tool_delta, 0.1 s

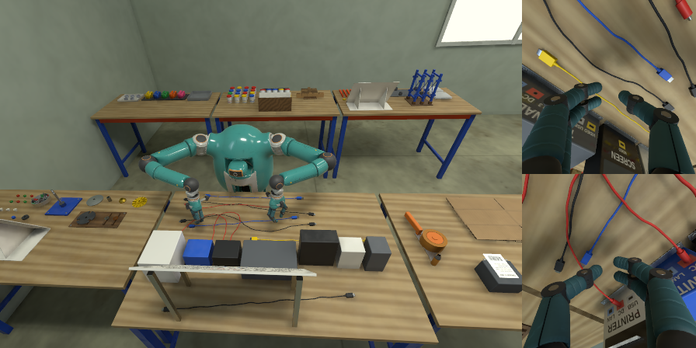R -390 1012 883, -8 99 -8, 65 -1 -76, 15, tips 0 -18 143, 12 14 144, -12 14 144. L 47 998 870, 2 100 -6, 81 1 59, 23, tips 0 22 145, 12 -18 146, -12 -18 146. Base. Camera 1966, -3 63 78, 100 4 0

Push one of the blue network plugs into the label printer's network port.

R499495501502499513506t500497503i500505502m500505503 L490520499499500489477t500490496i500506498m500506498 B500500500
